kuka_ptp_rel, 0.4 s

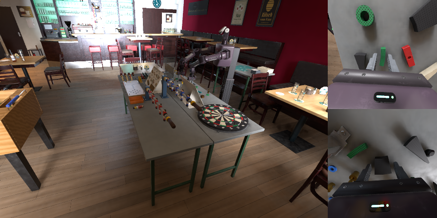R joints 79 20 -115 52 -60 8 46, 584 -200 25, 0 0 -100, -99 16 0, 65. L joints 79 12 -114 82 -62 -8 95, 439 24 26, 0 -1 -100, 92 40 0, 30. Torso joints 780. Base. Camera 755 2265 852, 3 -87 -50, -100 -5 2

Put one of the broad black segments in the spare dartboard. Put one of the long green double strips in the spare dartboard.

R: PTP_REL {A1 -0.06, A2 -0.03, A3 0.02, A4 -0.09, A5 0.01, A6 0.10, A7 -0.07}
R: GRIP(24.8)
L: PTP_REL {A1 0.01, A2 -0.04, A3 0.00, A4 -0.12, A5 -0.05, A6 0.12, A7 -0.10}
L: GRIP(0.2)
